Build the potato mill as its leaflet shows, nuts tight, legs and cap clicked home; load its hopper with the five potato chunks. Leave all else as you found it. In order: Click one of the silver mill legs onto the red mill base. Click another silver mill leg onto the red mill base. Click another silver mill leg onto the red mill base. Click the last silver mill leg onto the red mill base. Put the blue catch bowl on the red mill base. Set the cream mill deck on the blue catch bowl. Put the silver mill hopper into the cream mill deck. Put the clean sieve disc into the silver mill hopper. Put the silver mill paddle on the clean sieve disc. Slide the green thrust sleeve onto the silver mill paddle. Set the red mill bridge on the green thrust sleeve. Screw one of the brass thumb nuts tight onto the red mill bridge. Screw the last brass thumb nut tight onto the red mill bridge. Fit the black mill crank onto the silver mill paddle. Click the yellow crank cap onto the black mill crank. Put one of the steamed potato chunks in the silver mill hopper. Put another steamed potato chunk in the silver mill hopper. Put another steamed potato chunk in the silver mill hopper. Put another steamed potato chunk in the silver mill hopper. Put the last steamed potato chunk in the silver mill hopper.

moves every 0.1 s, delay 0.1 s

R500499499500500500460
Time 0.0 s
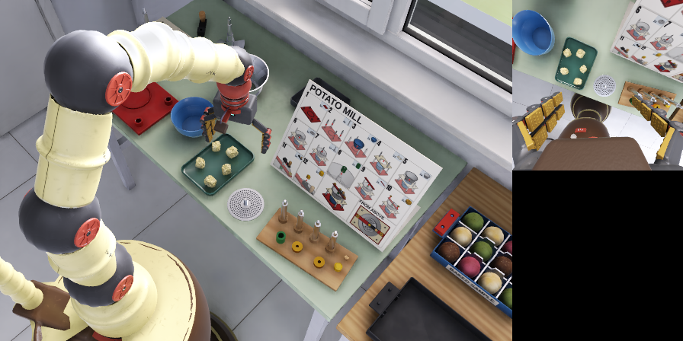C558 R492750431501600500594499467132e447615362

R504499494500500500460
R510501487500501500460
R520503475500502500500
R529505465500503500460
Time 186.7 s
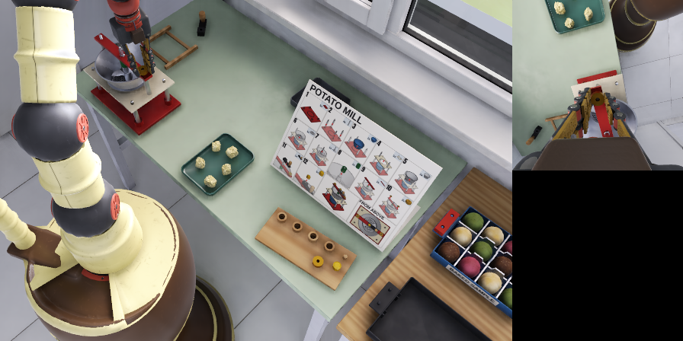C558 R422752501500600500407501462027e418621416

hold
R500497500500503500500
hold
hold
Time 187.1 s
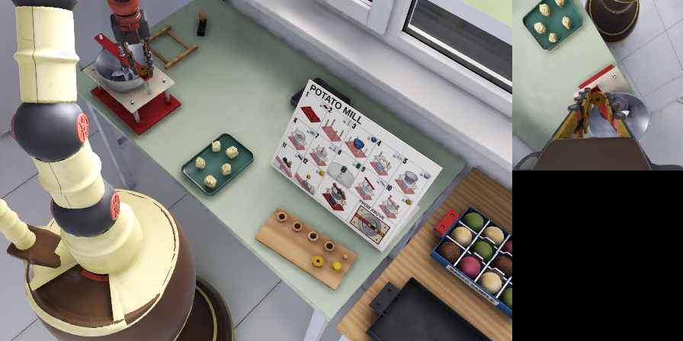C558 R422752501501600500403500476027e418621416

R500497500500499501515
R500497500500498501510
R500497500500494500500
R500497500500486500500
R500497499500468501500
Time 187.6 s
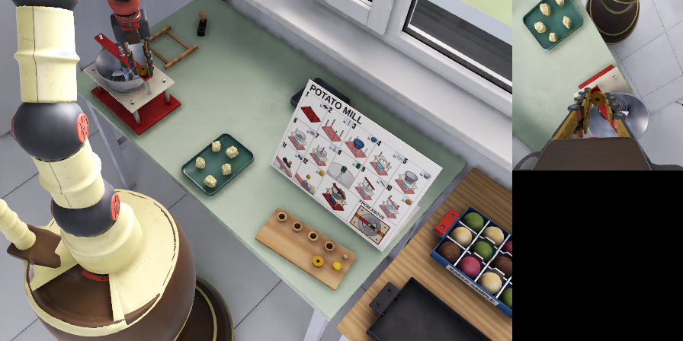C558 R422752501501600500404500471028e418621416

R501498498500450501500
R501498498501439501500
R501498499501437501500
R501499499500437500500
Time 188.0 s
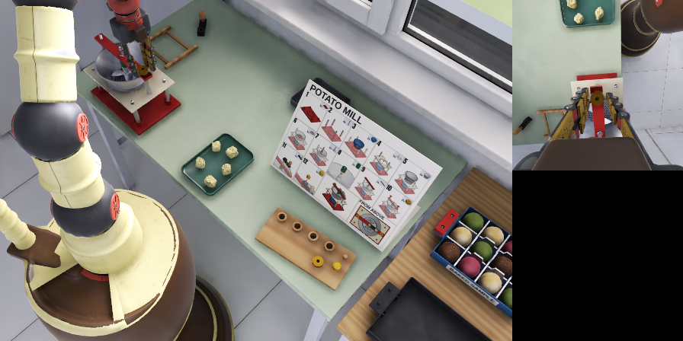C558 R422751501500600500435500424037e418621416

R501499499500438500500
R500499499500438500500
R500498498500437501500
R501498498500437501500
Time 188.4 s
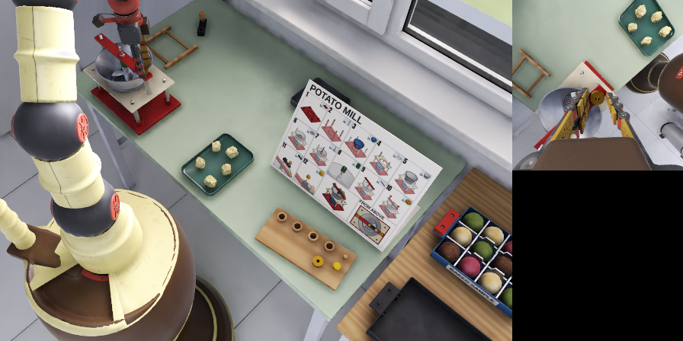C558 R422752501501600500527500404037e418621416

R501498499500438501500
R501499499501438501500
R500499499501437500500
R501498498501437500500
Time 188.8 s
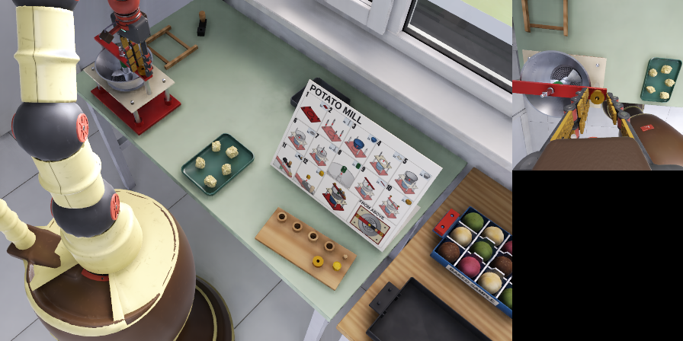C558 R422752501500600500586500449037e418621416

R500498499500438500500
R501499499500438500500
R501499499500437500500
R501498499500437501500
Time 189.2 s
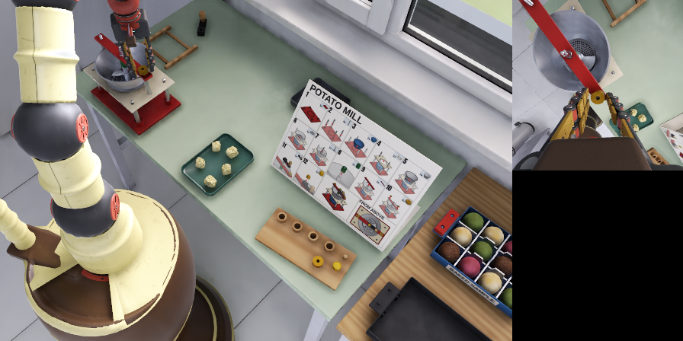C558 R422752501500600500590500543037e418621416

R500498499500438501500
R500498499501438500500
R500499498501437500500
R501498498500437500500
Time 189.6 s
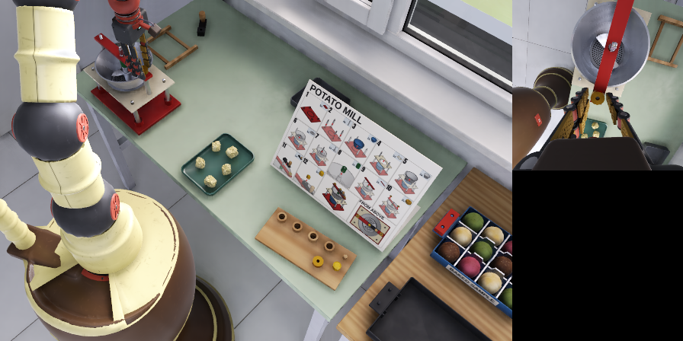C558 R422752501500600500525500597037e418621416

R501498499500438501500
R501498499500438501500
R500499499500437501483
R500499498501437500500
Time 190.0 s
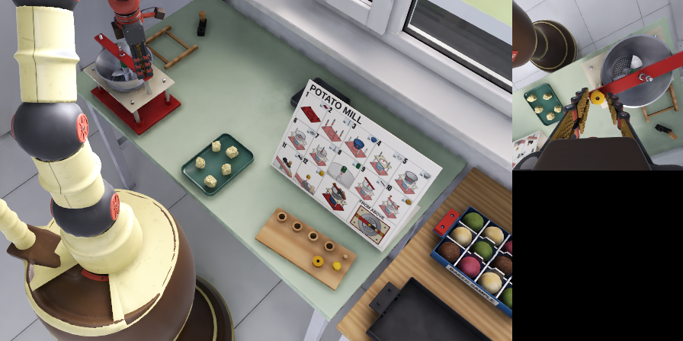C558 R422752501500600500442500581037e418621416

R500498499501442500500
R501498498501462500500
R501498499500484500500
hold
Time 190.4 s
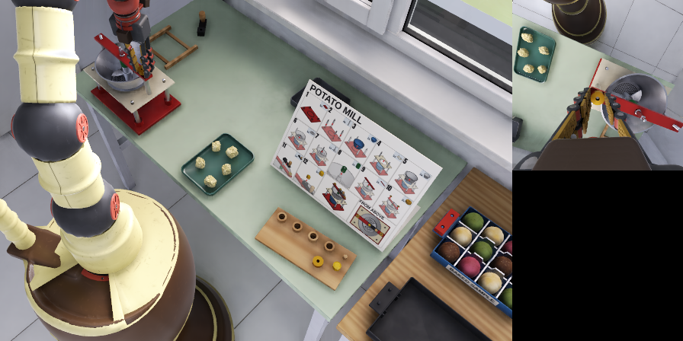C558 R422752501500600500404500528028e418621416

hold
hold
hold
R501498499500525500490
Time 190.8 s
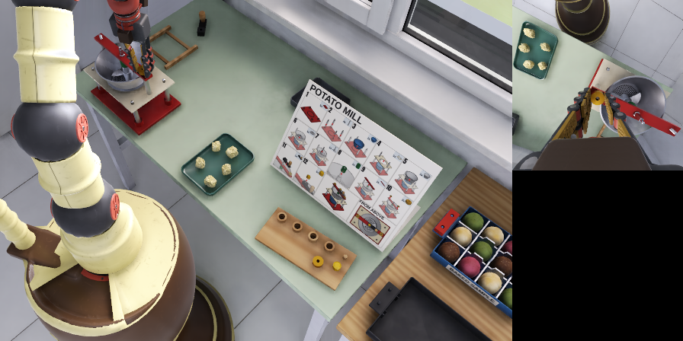C558 R422752501501600500404501528027e418621416

R501498499500549500500
R501498499500563500500
R501498499500563500500
R501498499500564500500
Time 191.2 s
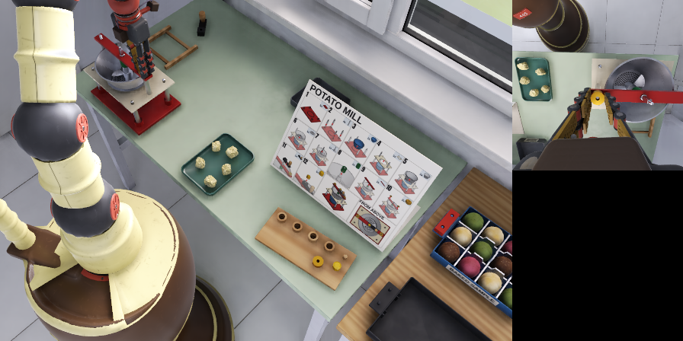C558 R422752501500600500440500580027e418621416

R501498499500564499500
R501498499500563499500
R501498499500563500500
R502498498499564500500
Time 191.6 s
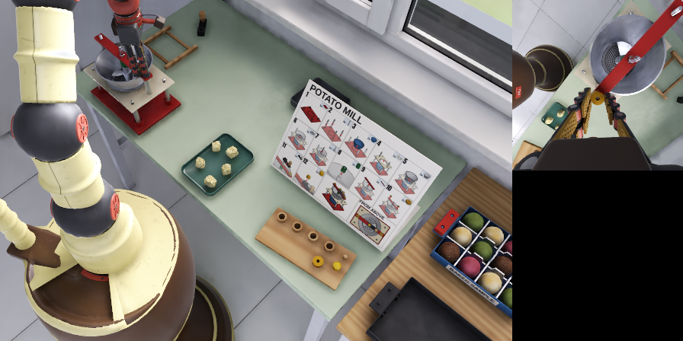C558 R422752501500600500524500597027e418621416

R502498498499564500500
R502498498499564500500
R501498498499564500500
R501498498499564500500
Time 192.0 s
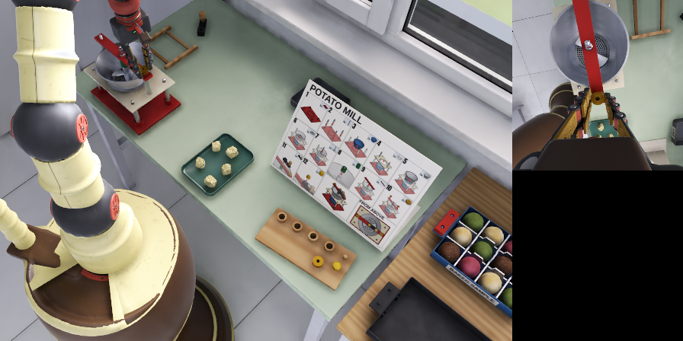C558 R422752501500600500591500542027e418621416

R501498498499563500500
R501498498499563500500
R501498497499564500500
R501498497499564499500
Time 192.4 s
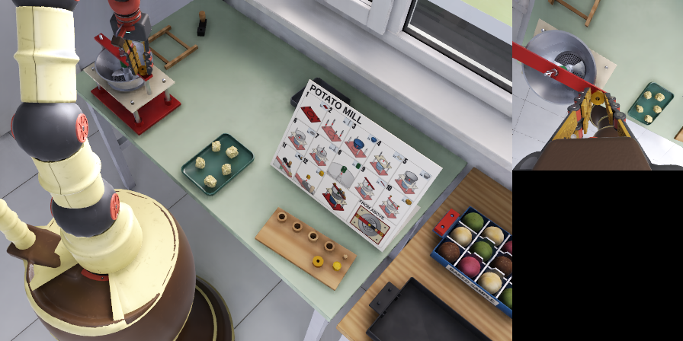C558 R422752501500600500590500457027e418621416

R501498497499564499500
R501498497499564499500
R501498497499564499500
R500498498499563499500
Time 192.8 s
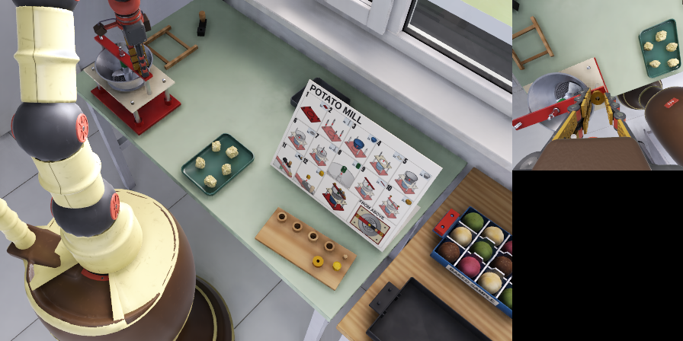C558 R422752501500600500523500403027e418621416

R500498498499563499500
R500498498499564500500
R500498498499564500500
R500498498499564500500
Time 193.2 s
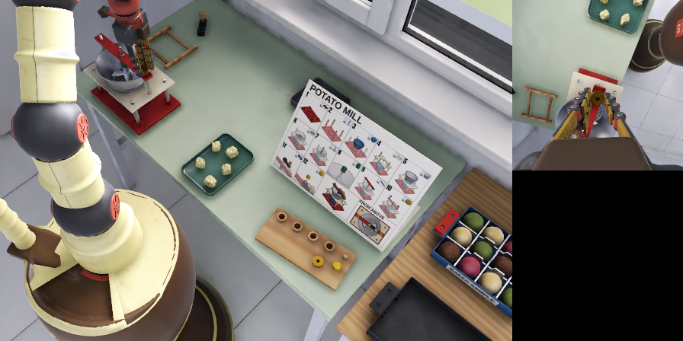C558 R422752501500600500440500420027e418621416

R500498498499560500500
R500498498500539500500
R500498498500516500500
hold
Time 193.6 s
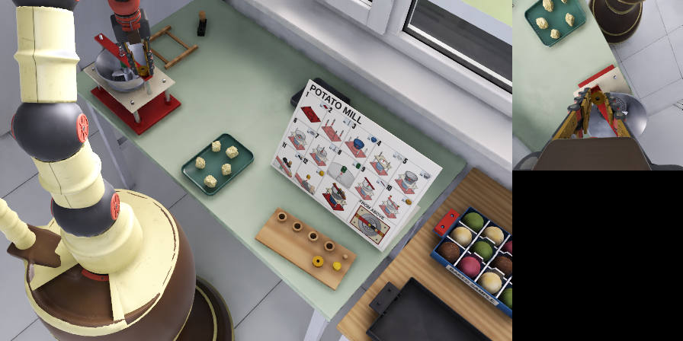C558 R422752501500600500403500475027e418621416

hold
R500498498500499500514
R500498498500498500510
R500498498500494500500
R500498498500486500500
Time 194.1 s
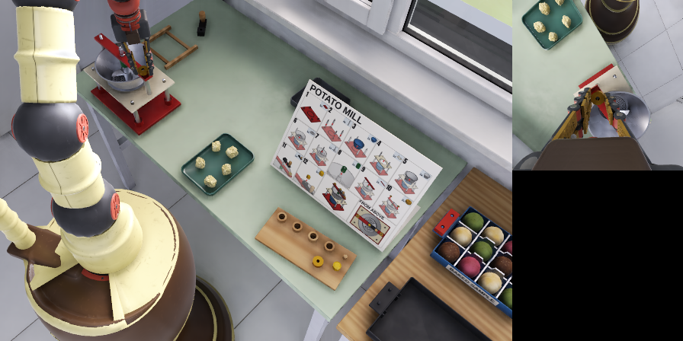C558 R422752501500600500403500475029e418621416

R501498499500468500500
R501498500500450500500
R501498500500440501500
R500498499500438501500
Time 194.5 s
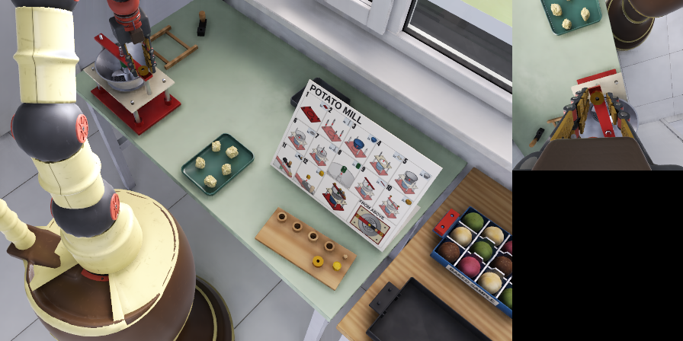C558 R422752501500600500428500431037e418621416

R501499498500438501500
R501499498500437500500
R501499498500437500500
R500498499501437500500
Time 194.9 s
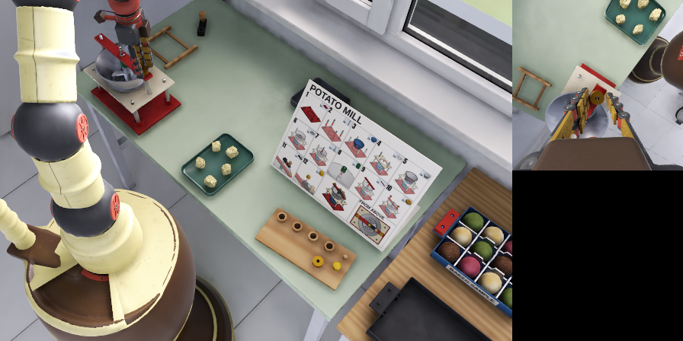C558 R422752501500600500506500400037e418621416

R500498499501438501500
R501498499500438501500
R501499499500438500500
R501499499500437500500
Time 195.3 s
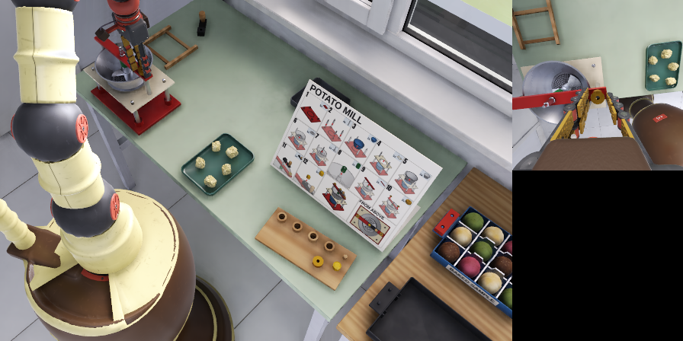C558 R422752501500600500580500440037e418621416

R500499498500437500500
R501498499500438501500
R501498499500438501500
R501498499501438501500
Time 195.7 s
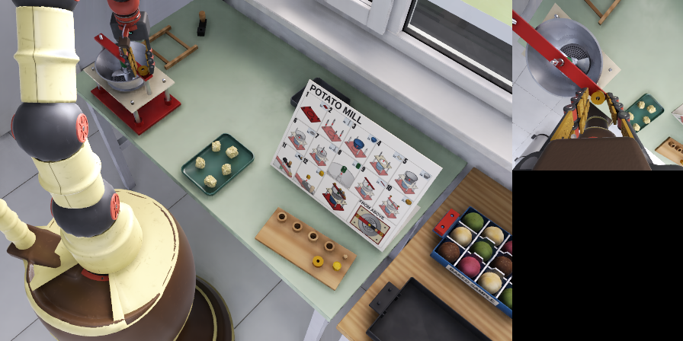C558 R422752501500600500599500512037e418621416

R500499498501437500500
R500499498501437500500
R500498499500437500500
R501498499500438501500
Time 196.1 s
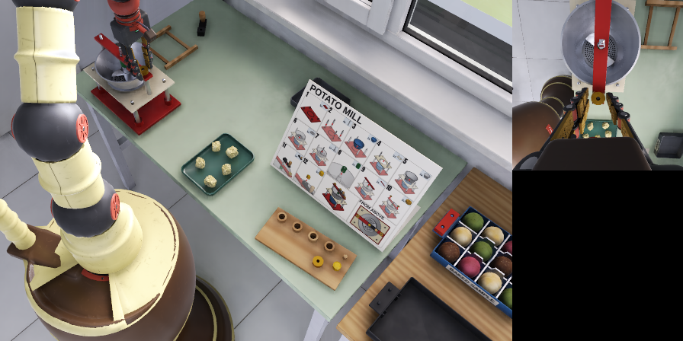C558 R422752501500600500545500589037e418621416

R501498499500438501500
R501499498501438501500
R501498499501437500500
R501498498501437500482
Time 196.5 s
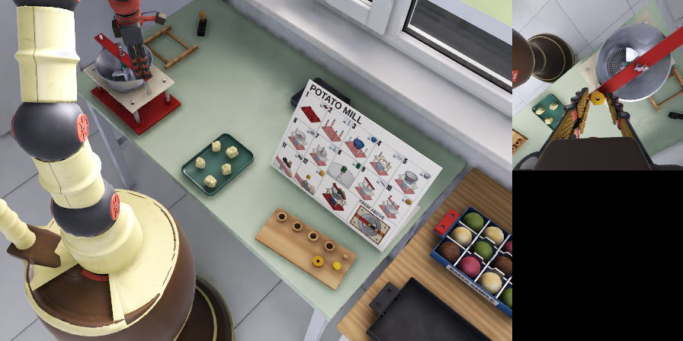C558 R422752501500600500461500592037e418621416

R500498499501438500500
R500499499500442501500
R500498499500462500500
R501498499500484500500
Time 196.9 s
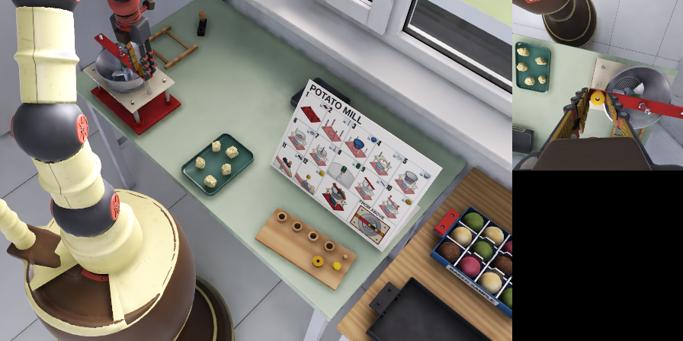C558 R422752501500600500406500534035e418622416

hold
hold
hold
hold
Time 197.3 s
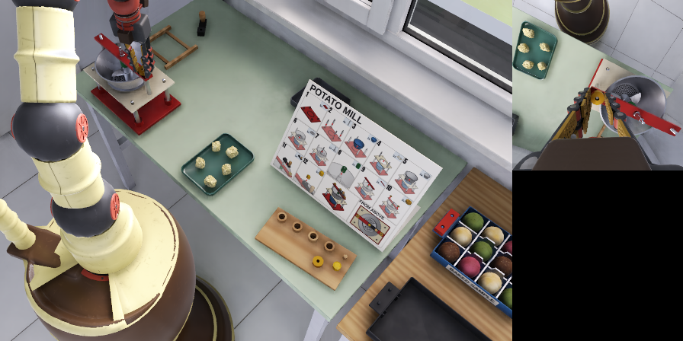C558 R422752501500600500404500528027e418621416

R501498498500524500500
R501499498500548500500
R501499498500562500500
R501499498500563500500
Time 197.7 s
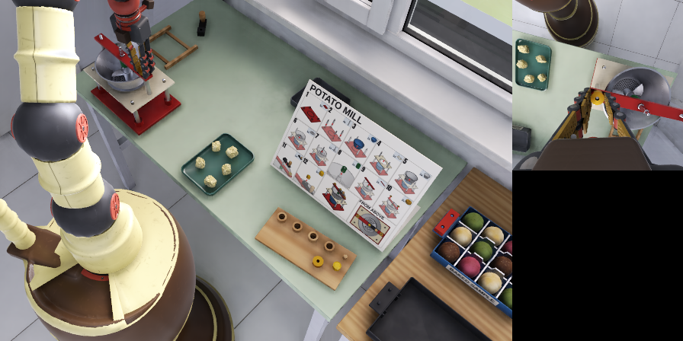C558 R422752501500600500417500556027e418621416

R501499498499563500500
R501499498499563500500
R501499498499563499500
R501499498499562499500
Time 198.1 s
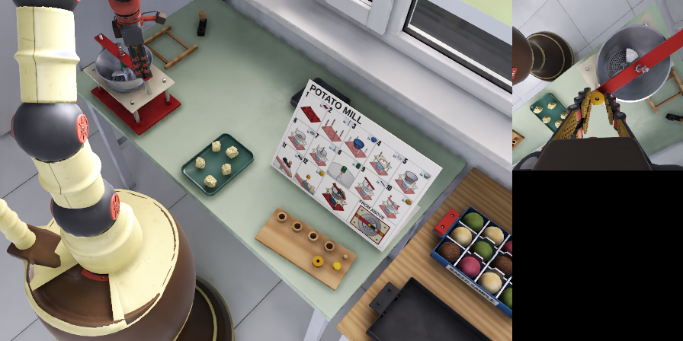C558 R422752501499600500501500600027e418621416

R501498498499562499500
R501498498499563500500
R501499498499563500500
R501499498499563500500
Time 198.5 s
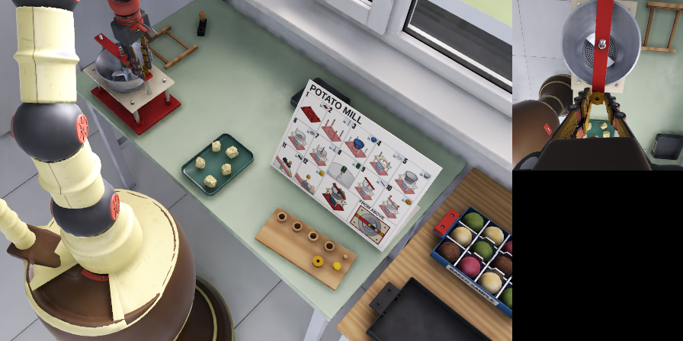C558 R422752501500600500577500564027e418621416

R501499498499563500500
R501499498500563500500
R501499498500563500500
R500499498500563500500
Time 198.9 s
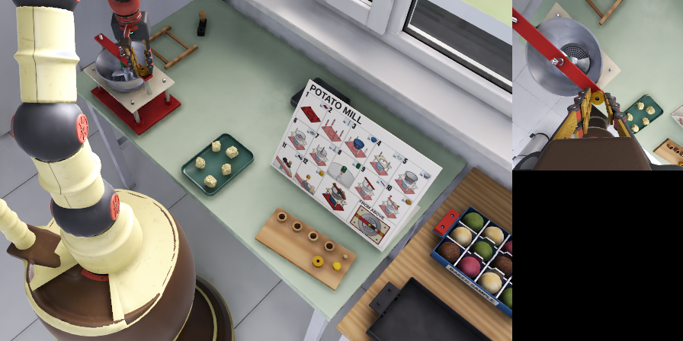C558 R422752501500600500600500493027e418621416

R501498499500563500500
R502498499499562499500
R502498499499557499500
R502499498500551499490
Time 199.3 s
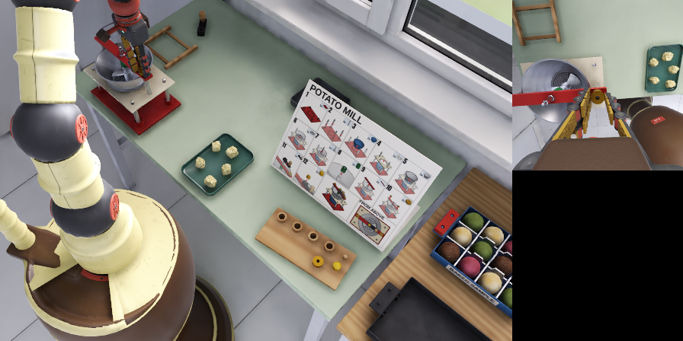C558 R422752501500600500552500415028e418622416

R500498498500546499490
R501498498500545499490
R502498498500545500490
R502498498500545500500
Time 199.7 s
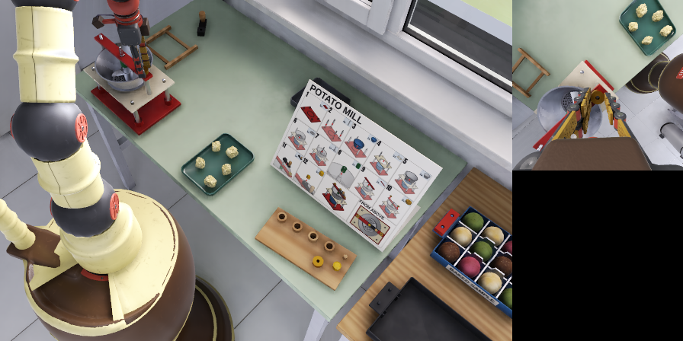C558 R422752501500600500491500400028e418621416

R500498498500545500500
R500498499499545499500
R501499498500545499500
R502499497500544500500
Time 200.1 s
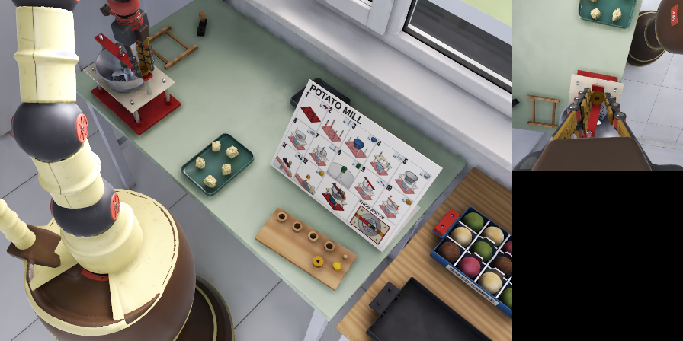C558 R422752502500600500435500424027e418621416

R502499497500545500500
R500498499500543500500
R501498499499528499500
hold
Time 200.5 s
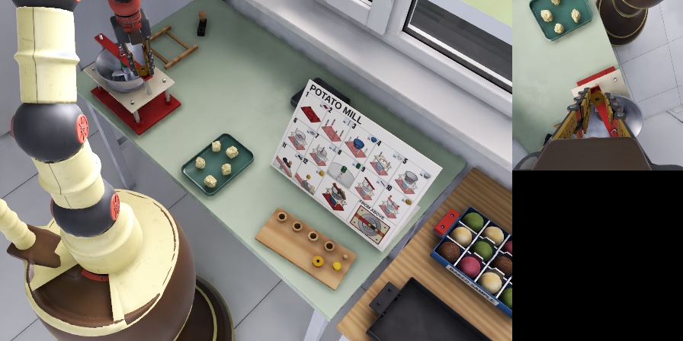C558 R422752501500600500404500472027e418621416

R501498497500503500500
R501498497500501500500
hold
R501498498500500500500
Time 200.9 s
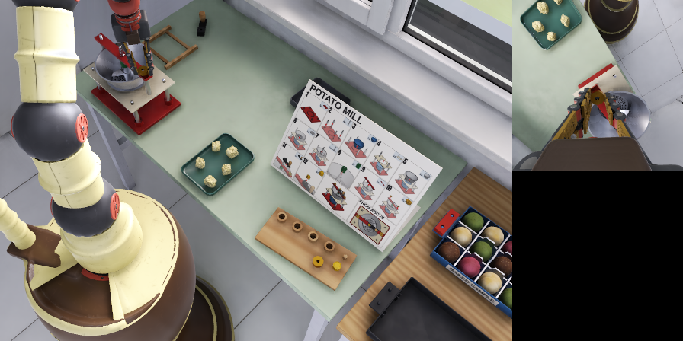C558 R422752501500600501403500477027e418621416

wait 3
R501498498500499500515
R501498498500499500513
hold
hold
R500498499
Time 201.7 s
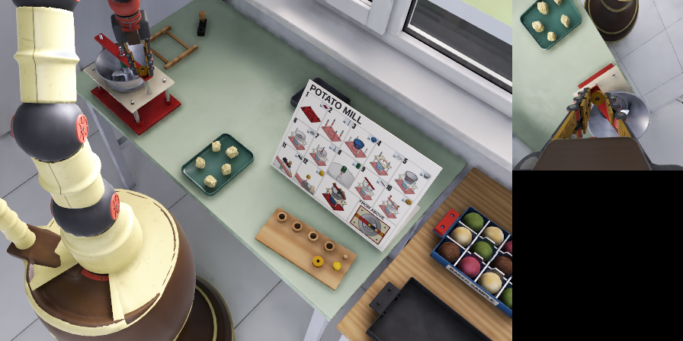C558 R422752501500600501403500476035e418621416

R500498500500500500500
hold
hold
hold
